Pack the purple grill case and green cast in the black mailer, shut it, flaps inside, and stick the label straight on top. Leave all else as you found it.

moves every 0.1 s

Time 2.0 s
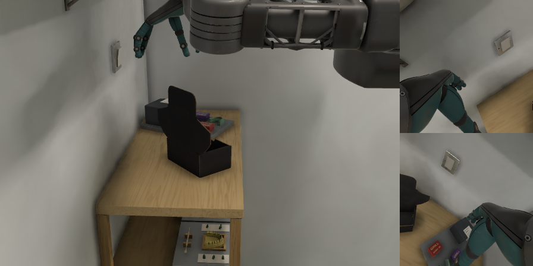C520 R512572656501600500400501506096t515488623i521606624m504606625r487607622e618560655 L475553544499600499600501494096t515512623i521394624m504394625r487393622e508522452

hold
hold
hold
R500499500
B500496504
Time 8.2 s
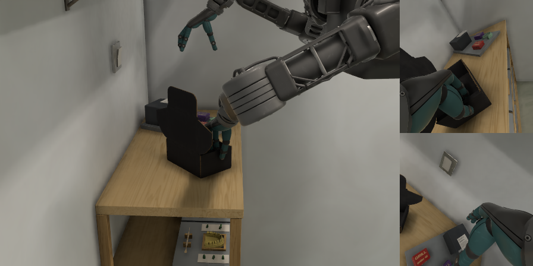C520 R498572664501600500400501494096t515488623i521606624m504606625r487607622e604560676 L512637574500600500559500420007t515467625i521445626m504445626r487446622e526560467

Lt500493498i500502499m500504498r500502499
Lt502483495i499507497m500507498r500502499
Lt503474490i499512494m500509497r500502499
Lt503472489i499513494r501503499
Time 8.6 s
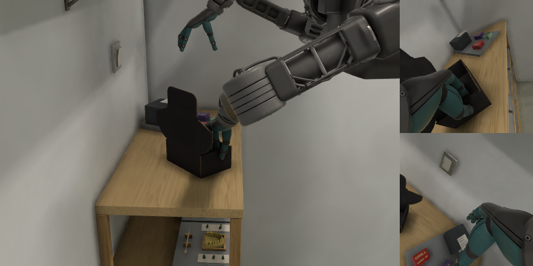C520 R498572664501600500400501494096t515488623i521606624m504606625r487607622e604560676 L512637574500600500559500420005t515466625i521446625m504446625r487446621e526560467

Lm501509496
Li499514494
hold
Lt502474489r500503499
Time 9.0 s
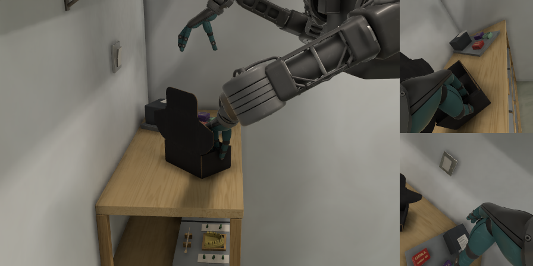C520 R498572664501600500400501494096t515488623i521606624m504606625r487607622e604560676 L512637574500600500559500420003t515465624i520445625m504446625r488447621e526560467

hold
L499500499500501500500
L497499492501505500500
L493499482500510500500
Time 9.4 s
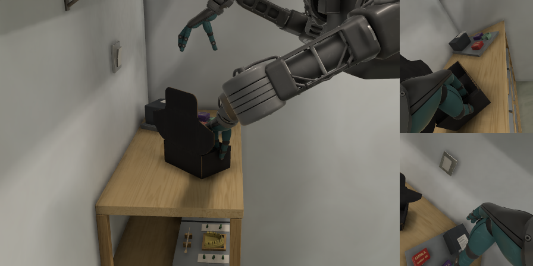C520 R498572664501600500400501494096t515488623i521606624m504606625r487607622e604560676 L512637573500600500558500419003t515465624i520445625m504447625r488448621e526559465

L490499473500515500500
L489499470500518500500
L488500468500519499500e491460484
L487500469500519499500e488452495
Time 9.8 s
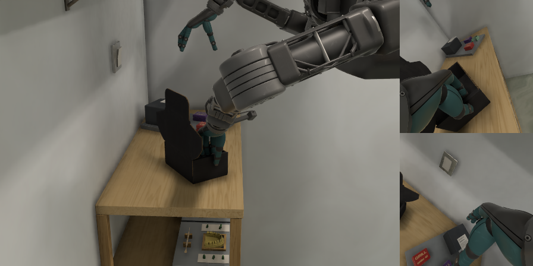C520 R498572664501600500400501494096t515488623i521606624m504606625r487607622e604560676 L507637560500600500535500406003t516464624i520445625m504447625r488448621e523547457

L487500475500516499500
L491500481500512499500e492464508
L492500484500510500500e495476508
L492500485500510500500t501475489m501509495e499488499
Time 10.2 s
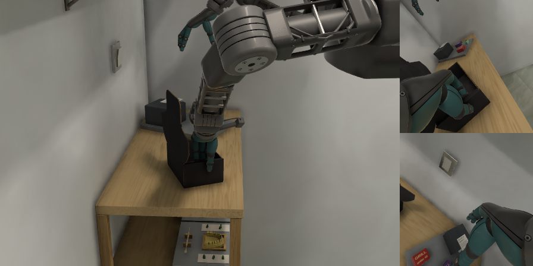C520 R498572664500600500400500494096t515488623i521606624m504606625r487607622e604560676 L503636551500600500516500401003t516464624i520445625m504447625r488448621e520532459

L489500484500512500500e507516482
L488500481500514500500e515534468
L487500477500517500500e517536471
L485500475500519500500e514528481
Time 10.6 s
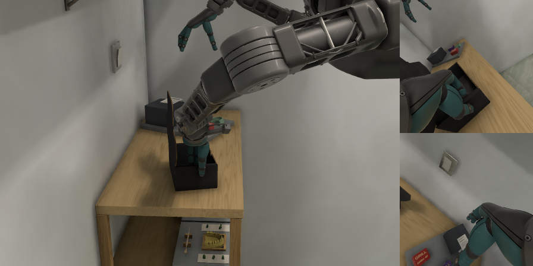C520 R498572664501600500400501494096t515488623i521606624m504606625r487607622e604560676 L498636544500600500500500400003t516464624i520445625m504447625r488448621e525541449

L484500475501519500500t500475490e510520489
L486502479501517500500e506514496
L489502485501513500500t499483494i500510496m500506497r500501500e503509500
L494501493500507501500t500496499i500502499m500501499r500501500
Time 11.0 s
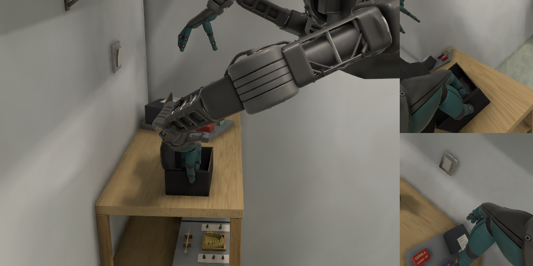C520 R498572664501600500400501494096t515488623i521606624m504606625r487607622e604560676 L492637535501600501475501403003t516465624i520445625m504447625r488449621e528548447

Lt500501500i500498500m500498500r500498500
Lt500503500i500497500m500497500r500496500
Lt500506500i500494500m500491500r499489501
Lt499512500i500487500m500485500r500487500
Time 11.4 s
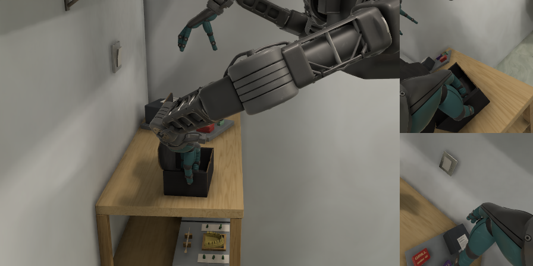C520 R498572664501600500400501494096t515488623i521606624m504606625r487607622e604560676 L492637534500600500471500404011t516468624i520441625m504443625r487444621e528548447

Lt499508500i501490500m500489500r500488500
Lt499503500
Li501499500
Lt500499500
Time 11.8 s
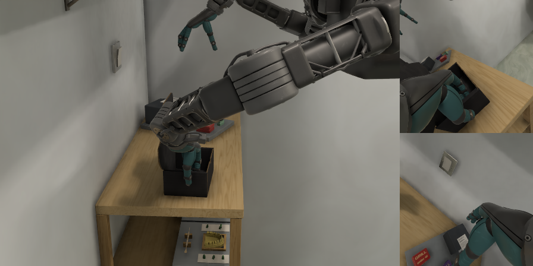C520 R498572664501600500400501494096t515488623i521606624m504606625r487607622e604560676 L492637534500600500471500404028t515475624i521431625m504432625r487431621e528548447

Lr500499500
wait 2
R500509503500495500500t500508501i500493501m500492500r500492500 L500490500
R501518506501489500500t500512501i500488501m500488500r500488500 L499479499t500503500i500497500m500497500r500497500
R502529508502483501500t500513501i500486501m500488500r500488500 L497466494500496500500
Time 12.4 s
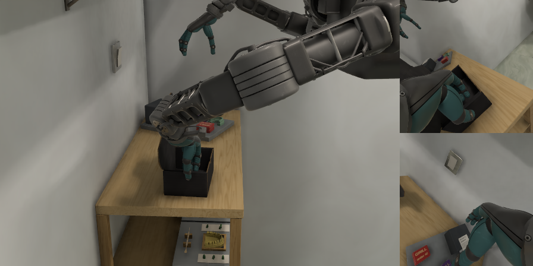C520 R498576665501600501401501486088t515495624i521598626m504599625r488599622e604561675 L492633534500600500471500404029t515475624i521431625m504431625r487430621e527546445

R501536511502479501500t500504501i500499500m500499500r500494500 L496458488500491499500e503471480
R502542512502476501500t500516501i500493501m500496500r500495500 L494454480500485499500
R502543513502475501500t500503500i500499500m500499500 L491455474499480500500
R503545514502475501500t501515499i500490500m500494500 L491455472499479500500
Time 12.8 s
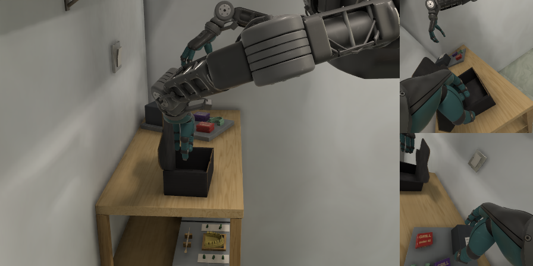C520 R499592670498600503411500454068t515509625i521590626m504593625r488591622e606564673 L489614526500600500491500400034t515478625i521428625m504429625r487428622e531533434

R502545515503475502500t501525496i500485499m500491499 L493454474500481499500e519467471
R501546515503475502500t500500499i500500499m500498500 L497452477500486499500e520469475
R502548515502475502500t499486500i500507499m500501500 L500451480500491500500e519472480
R502549516502475502500 L503452483
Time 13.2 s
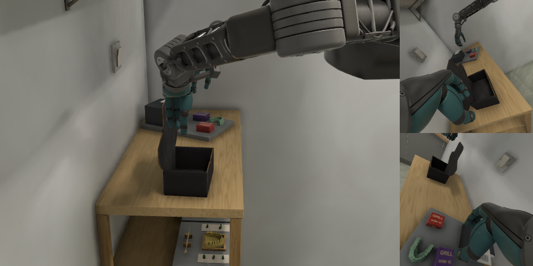C520 R500614677494600504437499423064t515510625i521588625m504590625r488591622e602565673 L488591515500600500514500401034t515478625i521428625m504429625r487428622e540520423

R502546516502476502500 L505454485
R502537513502481501500 L504462489
R502526509502487501500e485499501 L503473492
R501514505501493501500 L502487496
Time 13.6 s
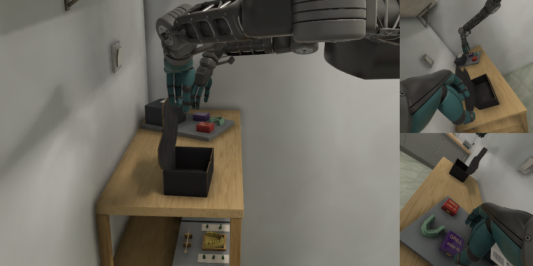C520 R500628682490599504458500409070t515505624i521590625m504590625r488591622e594566674 L489577511500600501514501401034t515478625i521428625m504429625r487428622e546514418

L501496499
hold
hold
R500507499
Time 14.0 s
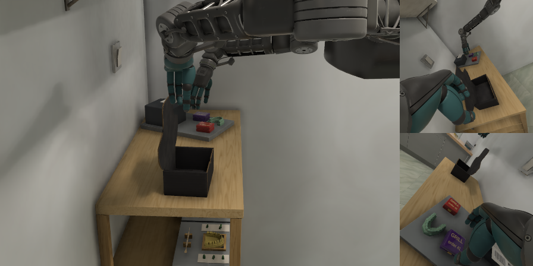C520 R500629682490599504458500409070t515504624i521590625m504590625r488591622e593566674 L489577511500600500514500401034t515478625i521428625m504429625r487428622e546514418

R501516499500499499500
R502523498500498499500
R501524499501498500500
R501523499
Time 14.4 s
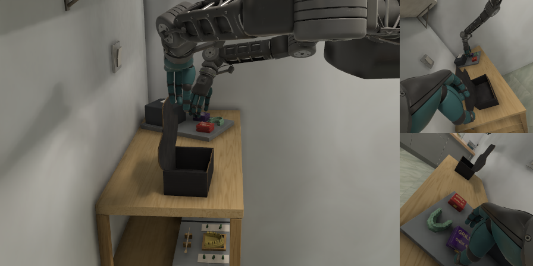C520 R501637682491599504460500408070t515504624i521590625m504590625r488591622e591569672 L489577511500600500514500401034t515478625i521428625m504429625r487428622e546514418

R502519499500499500500
R501511499500499500500
hold
hold
Rt500505500i500493500m500495500r500495500
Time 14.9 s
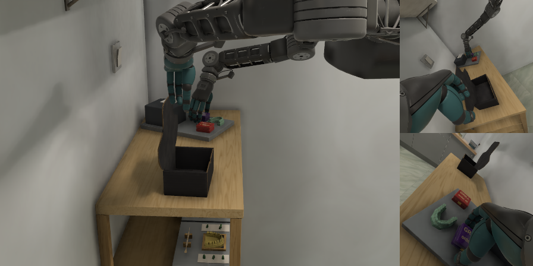C520 R501643681491599504461500408070t515504624i521590625m504590625r488591622e590571670 L489577511500600500514500401034t515478625i521428625m504429625r487428622e546514418

hold
Rt500505500i500493500m500495500r500495500
Rt500504500i500494500m500495500r500495500
Rt500504500i500495500m500495500r500495500
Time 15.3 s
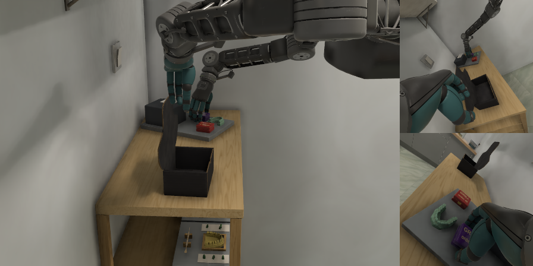C520 R501643681491599504461500408059t515509624i521582625m504585625r488585622e590571670 L489577511500600500514500401034t515478625i521428625m504429625r487428622e546514418

Rt500504500i500495500m500495500r500495500
Rt500504500i500495500m500495500r500495500
Rt500504500i500495500m500495500r500495500
Rt500504500i500496500m500495500r500495500
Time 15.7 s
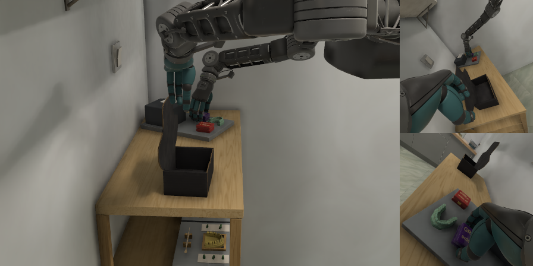C520 R501642681491599504461500408047t515514624i521575625m504577625r488578622e590571671 L489577511500600500514500401034t515478625i521428625m504429625r487428622e546514418

Rt500499500i500501500m500495500r500495500
Rm500495500r500495500
Rt500504500i500498500m500500499r500495500
Rt501512499i500495500r500497500
